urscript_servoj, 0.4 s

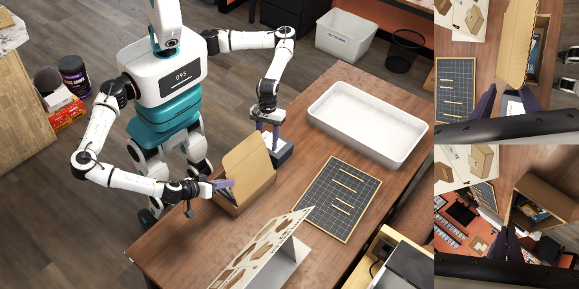R joints 83 56 -98 94 -31 40 68, 518 -92 181, 16 88 -45, -87 -9 -48, 4. L joints 101 43 -97 107 -90 76 -5, 492 140 187, 22 -14 -97, -93 -34 -16, 53. Torso joints 395. Base. Camera 1129 -709 1408, -48 44 -76, 68 74 0
servoj([1.4449, 0.9719, -1.7150, 1.6387, -0.5358, 0.6976, 1.1955]) # right
rq_move(246) # right
servoj([1.7588, 0.7461, -1.6853, 1.8751, -1.5749, 1.3200, -0.0926]) # left
rq_move(150) # left
set_torso([0.395])
set_base([0.000, 0.000, 0.0000])

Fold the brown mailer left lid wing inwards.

servoj([1.0913, 1.1197, -1.5081, 1.8511, -0.4801, 0.4474, 0.6412]) # right
rq_move(255) # right
servoj([1.7493, 0.7793, -1.7760, 2.1192, -1.8214, 1.2689, 0.1492]) # left
set_base([0.000, 0.000, -0.0003])
